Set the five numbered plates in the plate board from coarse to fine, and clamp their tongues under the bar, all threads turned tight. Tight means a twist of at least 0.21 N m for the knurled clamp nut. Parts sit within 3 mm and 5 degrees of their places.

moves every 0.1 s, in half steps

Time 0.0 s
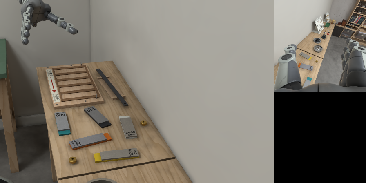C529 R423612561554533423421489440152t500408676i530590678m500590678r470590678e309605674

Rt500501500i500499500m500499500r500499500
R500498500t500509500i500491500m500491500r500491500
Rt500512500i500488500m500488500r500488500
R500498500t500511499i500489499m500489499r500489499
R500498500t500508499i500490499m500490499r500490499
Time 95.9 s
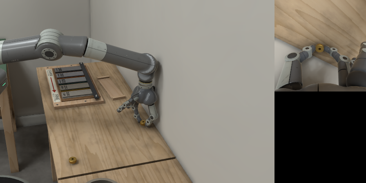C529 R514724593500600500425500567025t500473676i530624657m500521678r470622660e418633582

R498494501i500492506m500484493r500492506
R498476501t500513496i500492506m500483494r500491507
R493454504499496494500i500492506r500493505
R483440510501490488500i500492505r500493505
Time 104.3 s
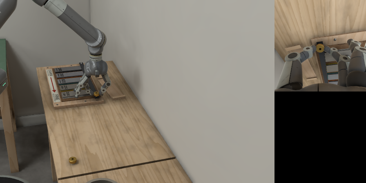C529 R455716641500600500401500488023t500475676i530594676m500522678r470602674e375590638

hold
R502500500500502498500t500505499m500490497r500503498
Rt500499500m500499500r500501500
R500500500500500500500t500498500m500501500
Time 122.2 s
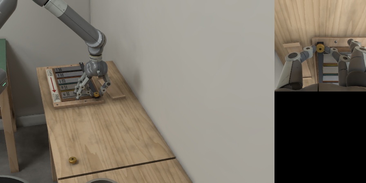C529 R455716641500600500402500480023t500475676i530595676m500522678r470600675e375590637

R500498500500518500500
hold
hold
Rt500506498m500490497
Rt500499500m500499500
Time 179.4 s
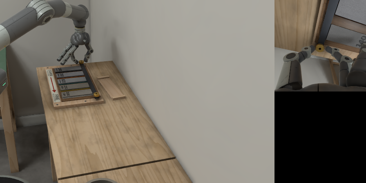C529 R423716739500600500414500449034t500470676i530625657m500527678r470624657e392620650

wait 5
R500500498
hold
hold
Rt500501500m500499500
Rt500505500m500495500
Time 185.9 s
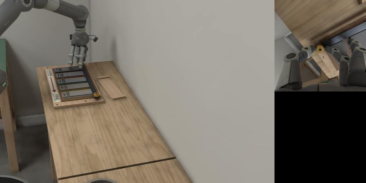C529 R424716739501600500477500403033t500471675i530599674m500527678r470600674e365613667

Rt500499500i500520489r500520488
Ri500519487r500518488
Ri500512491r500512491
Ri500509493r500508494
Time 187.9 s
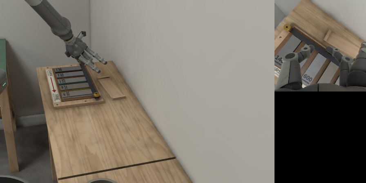C529 R437703696539584537580488442038t500468675i530625657m500530678r470625657e360574624

R524500423467440466500
R525500426461442474500
R526500434460448487500
R522498441462454495500
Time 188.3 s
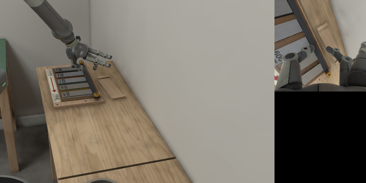C529 R442703680539587530592463488038t500468675i530625657m500530678r470625657e362572615

R520498447465456500500
R520500451468458505500
R520500451467460509500
R520502449469460511500
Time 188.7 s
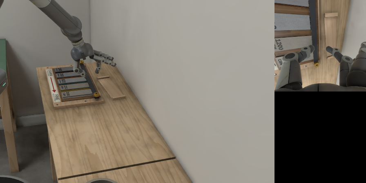C529 R446703668528594518591468528038t500468675i530625657m500530678r470625657e369574606

R523504444470456516500
R525506438471452520500
R528514431474450523500
R530522423478446524500
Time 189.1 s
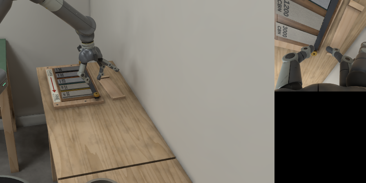C529 R451705653509599505576490565038t500468675i530625657m500530678r470625657e380579600

R527534426485452521500
R522544439491468512500
R513546462497482505500
R506538483
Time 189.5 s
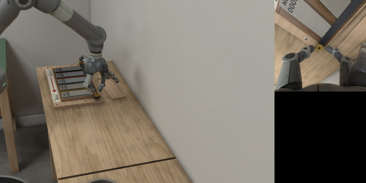C529 R455713642500600500560500580038t500468675i530625657m500530678r470625657e390587595

R501524494
R500510500499500498500
R500502500
hold
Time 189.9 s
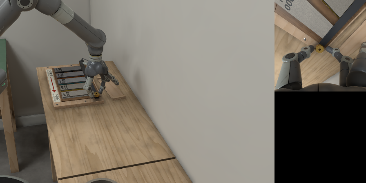C529 R456717642500600500560500580038t500468675i530625657m500530678r470625657e391588595

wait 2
Rt500503501m500496500
Rt500504501m500495500
Rt500504500m500495500
Rt500505500m500495500
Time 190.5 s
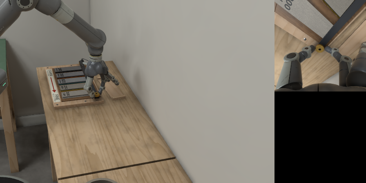C529 R456717642500600500560500580031t500471676i530625657m500526678r470625657e391588595

Rt500506500m500495500
Rm500495500
Rt500501500m500499500
Rt500509497i500496503m500486495r500497503
Rt500517493i500493506m500474489r500493506
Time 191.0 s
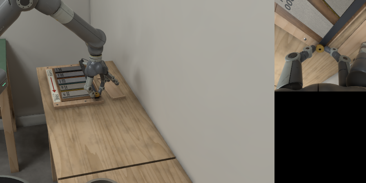C529 R456717641500600500560500580025t500474677i530624657m500522678r470624657e391588595

Rt500524490i500493506m500466483r500493506
R500498500500502500500i500492506m500467484r500492506
R500498500500512500500i500492506m500466484r500492506
R500498500500524500500i500492506r500492506
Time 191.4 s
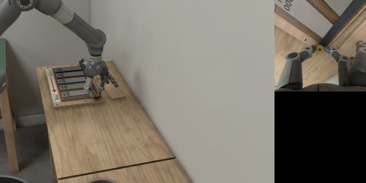C529 R456717641500600500561500579022t500475676i530616664m500521678r470616664e391588596

R500498500500540500500i500492505r500492505
R500498500500552500500i500492505r500492505
R500498500500556500500i500492505r500493504
R500498500500556500500i500492505r500492504
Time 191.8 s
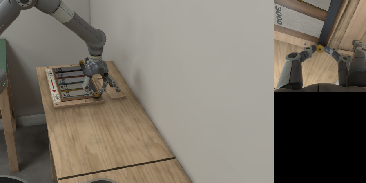C529 R456717641500600500586500550022t500475676i530605671m500521678r470606671e390587599

R500498500500556500500t500523490i500493504r500493504
R500498500500556500500r500494503
R500498500500556500500r500495502
R500498500500554500500
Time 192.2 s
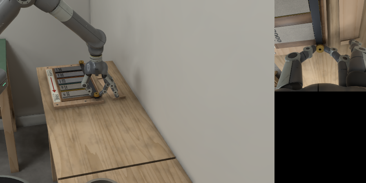C529 R456717641500600500599500515023t500475676i530599675m500521678r470599675e389586602

R500498500500544500500i500498501r500497501
R500498500500532500500
R500498500500518500500
hold
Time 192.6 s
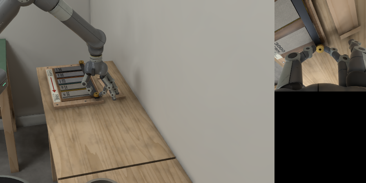C529 R456717641500600500599500486023t500475676i530597676m500521678r470595676e388586604

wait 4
R500498498
hold
hold
Rt500512496m500482493
Rt500501500m500499500
Rt500499500m500501500
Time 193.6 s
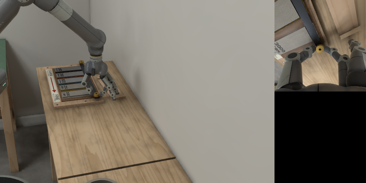C529 R456717641500600500599500486025t500474676i530597676m500522678r470595676e388586604

Rt500498500m500502500
Rt500497500m500503500
Rt500496500i500508496m500505500r500508496
Rt500496500i500516491r500517491
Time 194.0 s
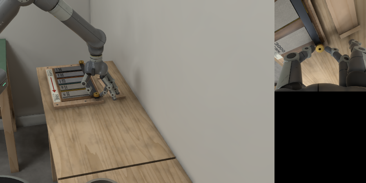C529 R456717641500600500599500485033t500470676i530601674m500527678r470599674e388586604

Rt500498500i500520487r500517491
Ri500516488r500516490
Ri500510492r500514489
Ri500508493r500511491
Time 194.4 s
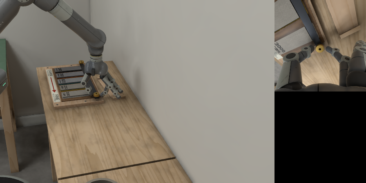C529 R456717641500600500599500485036t500469676i530617664m500528678r470619662e388586604

Ri500508493
Ri500505496r500504497
Ri500503497
Ri500505496
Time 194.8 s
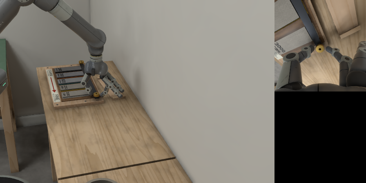C529 R456717641500600500599500485036t500469676i530621660m500528678r470625657e388586604

R500490500t500494500m500507500
R500478500i500503497
R496462499500500498500
R493446496503500495500
